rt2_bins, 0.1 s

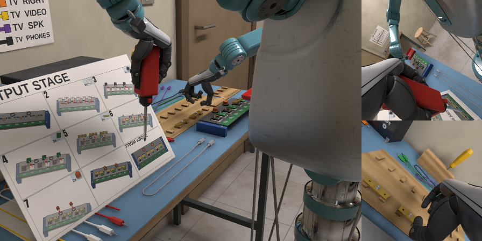R 535 -24 43, 5 2 -100, 92 38 5, 12, tips 18 28 107, 17 66 108, 7 44 74. L 287 303 247, 17 3 -99, -18 98 0, 35, tips 2 -13 123, 22 -61 125, 3 -66 126. Base. Camera -370 697 453, 75 -54 -37, -59 -81 -1

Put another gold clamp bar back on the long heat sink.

0 128 129 122 128 129 128 225 128 128 128 128 128 128 128 128 128 128 128 128 128 128 128 202 128 128 128 128 128 128 128 128 128 128 128 128
